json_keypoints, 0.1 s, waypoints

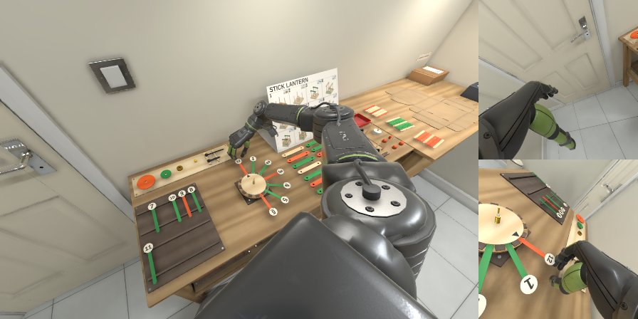R 491 -407 27, 2 6 -100, 23 97 6, 18, tips 15 30 124, 23 63 126, 6 63 125, -10 40 66, -22 39 59. L 326 492 344, 0 0 -100, -100 0 0, 96, tips 15 12 123, 21 -106 124, 4 -106 125, -13 -107 122, -28 -104 102. Base. Head -41 48. Camera 84 -52 606, 50 -44 -74, -66 -75 0
{"right": {"points": [488.8, -413.6, 146.6, 487.0, -425.0, 25.7, 495.8, -388.3, 28.0], "thumb": [15.1, 30.3, 124.3], "index": [23.2, 63.2, 125.6], "middle": [6.3, 63.0, 125.0], "ring": [-9.6, 40.1, 66.1], "little": [-21.6, 39.3, 59.3]}, "left": {"points": [326.3, 492.3, 464.0, 267.9, 492.3, 344.2, 383.9, 492.3, 343.8], "thumb": [15.0, 12.0, 123.1], "index": [21.1, -105.6, 124.2], "middle": [4.0, -106.2, 125.3], "ring": [-12.6, -106.9, 121.5], "little": [-28.2, -104.4, 102.2]}, "base": [0.0, 0.0, 0.000], "head": [-0.717, 0.837]}

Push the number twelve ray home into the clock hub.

{"right": {"points": [484.2, -411.7, 145.3, 481.8, -423.5, 24.4, 490.1, -386.5, 26.6], "thumb": [15.2, 29.9, 123.9], "index": [25.0, 65.0, 125.8], "middle": [6.3, 63.3, 124.9], "ring": [-9.6, 40.1, 66.2], "little": [-21.4, 39.3, 58.7]}, "left": {"points": [324.7, 493.1, 464.0, 266.6, 493.0, 344.1, 382.6, 492.9, 344.0]}, "base": [-0.1, 0.1, 0.000], "head": [-0.710, 0.837]}
